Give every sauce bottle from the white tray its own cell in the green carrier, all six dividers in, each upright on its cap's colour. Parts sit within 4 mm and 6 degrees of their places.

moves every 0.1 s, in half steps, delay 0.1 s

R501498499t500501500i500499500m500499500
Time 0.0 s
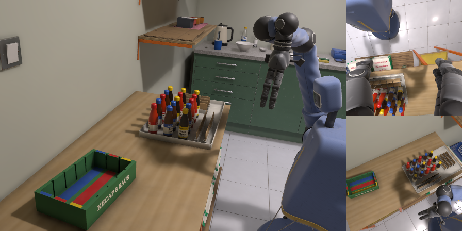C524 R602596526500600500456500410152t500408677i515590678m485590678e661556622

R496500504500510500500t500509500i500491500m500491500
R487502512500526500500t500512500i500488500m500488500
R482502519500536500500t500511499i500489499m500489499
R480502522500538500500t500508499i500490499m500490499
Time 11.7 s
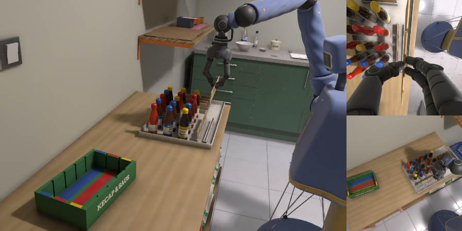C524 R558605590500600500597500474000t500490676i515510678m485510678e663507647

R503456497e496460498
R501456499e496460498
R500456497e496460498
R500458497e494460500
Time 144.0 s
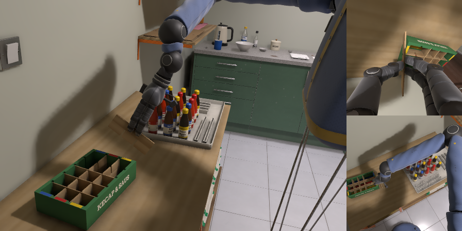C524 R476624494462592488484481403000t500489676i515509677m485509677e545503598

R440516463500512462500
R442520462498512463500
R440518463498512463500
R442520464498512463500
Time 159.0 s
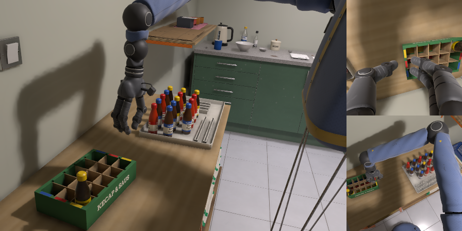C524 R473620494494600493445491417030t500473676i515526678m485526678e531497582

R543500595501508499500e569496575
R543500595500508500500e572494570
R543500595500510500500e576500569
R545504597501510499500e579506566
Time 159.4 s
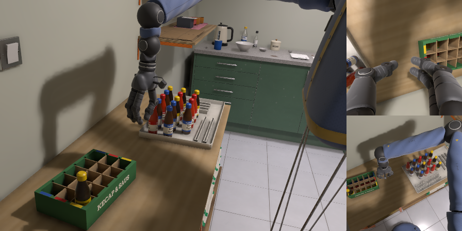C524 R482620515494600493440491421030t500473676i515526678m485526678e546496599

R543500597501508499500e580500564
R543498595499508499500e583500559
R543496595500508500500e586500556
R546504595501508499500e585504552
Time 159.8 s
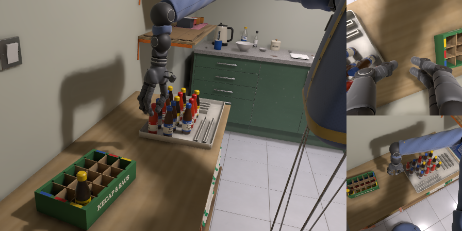C524 R492621537494600493434491425030t500473676i515526678m485526678e564496613

R541498596500510500500e588500546
R541500596500510500500e587502542
R544502596501508499500e588508541
R541496590501508499500e583504535
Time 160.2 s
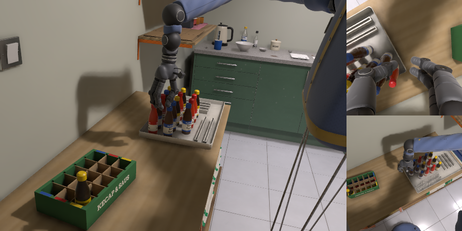C524 R501621558493600493430490430030t500473676i515526678m485526678e584496623

R536502573501508499500e570506527
R525500553e550504518
R512496527e527498511
hold
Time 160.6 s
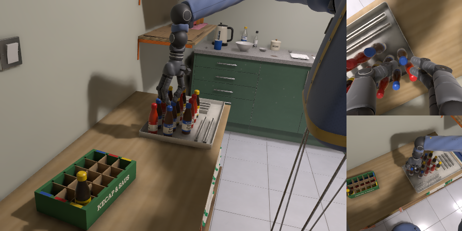C524 R508622573493600493427491433030t500473676i515526678m485526678e599497629

hold
hold
R503512494501502501500
R504526493t500504500i500497500m500495499
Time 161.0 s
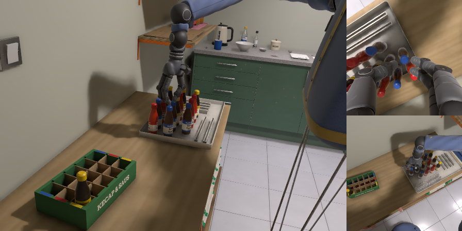C524 R508622573493600494427491433031t500473676i515526678m485526678e599496629

R504532493i500496500m500494499
R502528496t500505500m500495500
R499522496t500505500i500496500m500496500
R502514496t500504500i500496500m500496500
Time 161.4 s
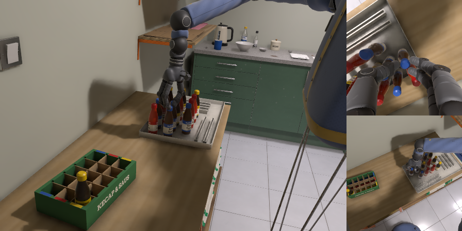C524 R508629573493600494426491433021t500477676i515522678m485521678e598500629

R503506497t500501500m500495500
R501502499i500501500m500499500
Rt500511496i500494498m500493497
Rt500522491i500486495m500486494
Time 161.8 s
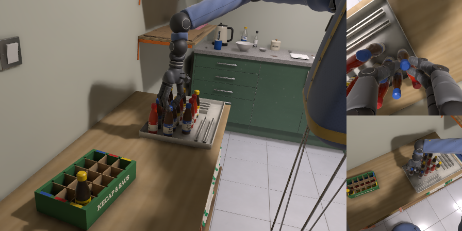C524 R508631572493600494426491433018t500479677i515520678m485518678e598501629

Rt500528486i500479491m500480491
Rt500526487m500480491
R503492497i500479491m500479491
R502470496i500479492
R499446493
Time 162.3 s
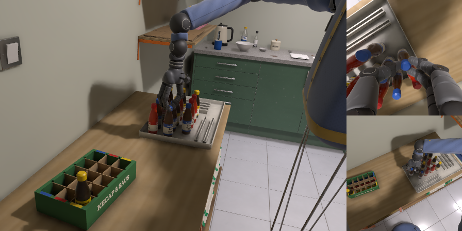C524 R508631573493600494426491433013t500482675i515519677m485517677e598501629

R487434474500498500500e486468494
R472436450501494499500e458468485
R452452427501490499500e431480474
R443472411499490499500e412486462
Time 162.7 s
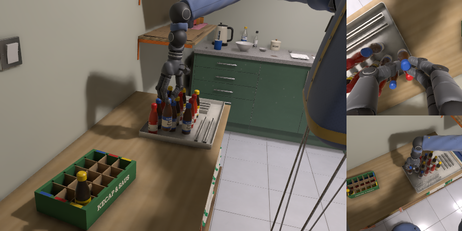C524 R505619568493600494427491432013t500482675i515519677m485517677e594495627

R442482406500488500500
R442484406500488500500
R445484407500488500500
R443482405499490501500e416496450
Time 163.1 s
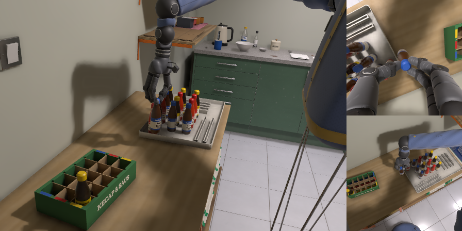C524 R492615549494600494433492426013t500482675i515519677m485517677e575493618

R440482405499490501500e415492443
R440484405499490501500e417494438
R442486406500490500500
R443486405500490503500
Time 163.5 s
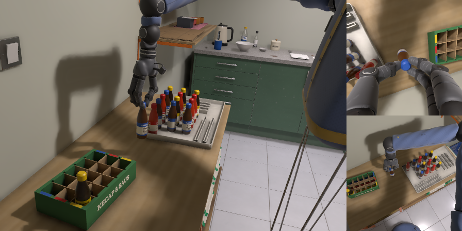C524 R479613529495600493439491421013t500482675i515519677m485517677e556491606

R443492405500490503500
R442492406499492501500e428502427
R442492406500492500500e429498422
R443494405500492500500e431502419
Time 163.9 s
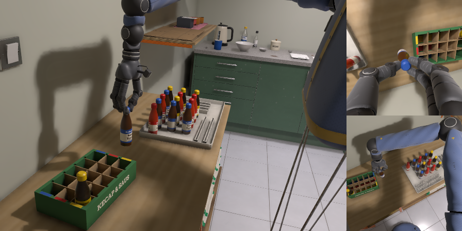C524 R466611509495600492445491417013t500482675i515519677m485517677e539491591

R442494404500492503500e437508419
R443496405500494503500e441510418
R443496405499494501500e442510409
R442496406499492501500e446506408
